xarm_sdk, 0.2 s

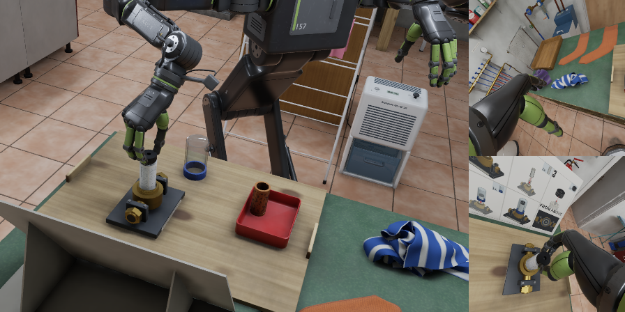R 397 -579 170, 3 3 -100, 40 -91 -1, 24, tips 16 28 124, 24 68 125, 6 66 125, -10 43 56, -22 42 50. L 505 -11 364, 0 0 -100, -100 0 0, 96, tips 15 12 123, 21 -106 124, 4 -106 125, -13 -107 122, -28 -104 102. Base. Camera 1205 -846 777, -71 41 -57, 42 90 12
right.set_servo_cartesian([396.7, -579.2, 169.8, -179.2, -2.3, 23.8])
right.set_gripper_position(214)
right.move_thumb(16.2, 27.8, 124.2)
right.move_index(24.4, 67.5, 125.4)
right.move_middle(6.1, 66.5, 125.0)
right.move_ring(-10.0, 43.1, 55.7)
right.move_little(-21.8, 41.7, 50.4)
left.set_servo_cartesian([504.7, -11.1, 363.5, 179.9, 0.1, -89.9])
left.set_gripper_position(850)
left.move_thumb(15.0, 12.0, 123.1)
left.move_index(21.1, -105.6, 124.2)
left.move_middle(4.0, -106.2, 125.3)
left.move_ring(-12.6, -106.9, 121.5)
left.move_little(-28.1, -104.4, 102.2)
base.move(0.0, 0.0, 0.0)

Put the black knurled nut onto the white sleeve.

right.set_servo_cartesian([395.7, -579.7, 165.3, -178.5, -1.3, -3.7])
right.set_gripper_position(86)
right.move_thumb(18.1, 48.2, 118.1)
right.move_index(22.4, 55.5, 122.1)
right.move_middle(5.8, 55.2, 121.0)
right.move_ring(-10.1, 43.3, 55.6)
right.move_little(-21.2, 41.3, 50.8)
left.set_servo_cartesian([504.9, -11.2, 363.4, 179.8, 0.1, -90.0])
